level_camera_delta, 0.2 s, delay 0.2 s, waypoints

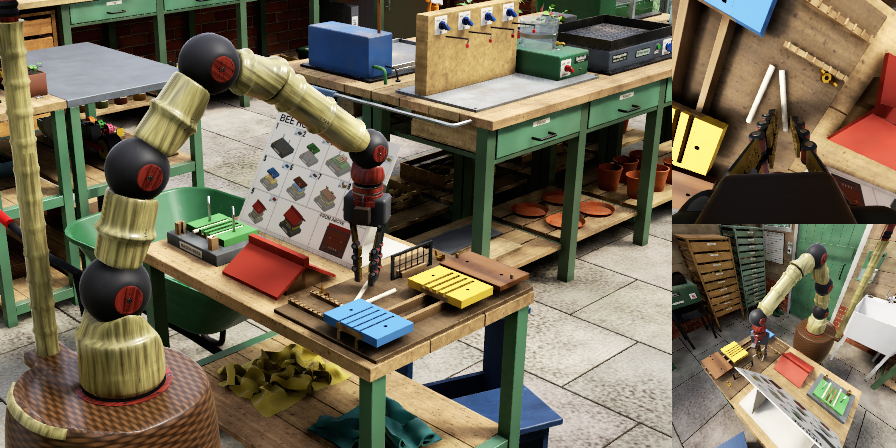R 59 903 2005, -1 100 0, -95 -1 31, 20. Base. Camera 952, 0 37 93, 100 1 0

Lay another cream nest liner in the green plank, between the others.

R499501500500499499500 B501499500
